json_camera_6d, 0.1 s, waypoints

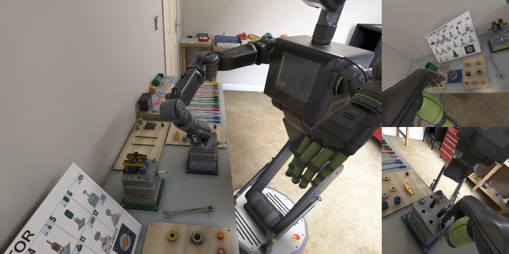R 23 60 838, -8 72 69, 93 -19 31, 4, tips 14 34 124, 16 62 125, 7 44 65, -10 42 58, -22 41 52. L 252 78 451, -2 83 56, 90 -23 36, 96, tips 15 12 123, 21 -106 124, 4 -106 125, -13 -107 122, -28 -104 102. Base. Camera 652, 2 -83 -56
{"right": {"position": [0.023, 0.060, 0.838], "rotation": [-0.352, -0.669, 0.655, 0.933, -0.191, 0.306], "gripper": 0.004, "thumb": [0.014, 0.034, 0.124], "index": [0.016, 0.062, 0.125], "middle": [0.007, 0.044, 0.065], "ring": [-0.010, 0.042, 0.058], "little": [-0.022, 0.041, 0.052]}, "left": {"position": [0.252, 0.078, 0.451], "rotation": [-0.428, -0.517, 0.741, 0.903, -0.227, 0.364], "gripper": 0.096, "thumb": [0.015, 0.012, 0.123], "index": [0.021, -0.106, 0.124], "middle": [0.004, -0.106, 0.125], "ring": [-0.013, -0.107, 0.122], "little": [-0.028, -0.104, 0.102]}, "base": [0.000, 0.000, 0.000]}

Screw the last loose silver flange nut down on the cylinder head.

{"right": {"position": [0.023, 0.060, 0.838], "rotation": [-0.348, -0.671, 0.654, 0.934, -0.187, 0.305], "gripper": 0.001, "thumb": [0.015, 0.036, 0.125], "index": [0.016, 0.059, 0.126], "middle": [0.007, 0.044, 0.074], "ring": [-0.010, 0.040, 0.066], "little": [-0.021, 0.039, 0.060]}, "left": {"position": [0.252, 0.078, 0.451], "rotation": [-0.428, -0.517, 0.741, 0.903, -0.226, 0.364], "gripper": 0.096, "thumb": [0.015, 0.012, 0.123], "index": [0.021, -0.106, 0.124], "middle": [0.004, -0.106, 0.125], "ring": [-0.013, -0.107, 0.122], "little": [-0.028, -0.104, 0.102]}, "base": [0.001, 0.000, 0.000]}
